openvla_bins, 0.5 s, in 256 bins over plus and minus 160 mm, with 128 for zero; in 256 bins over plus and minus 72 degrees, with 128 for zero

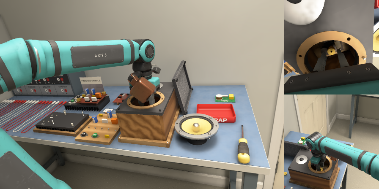R 19 51 771, 11 93 34, 88 7 -47, 35. Camera 476, -15 -90 -42

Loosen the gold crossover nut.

129 131 129 128 128 128 0
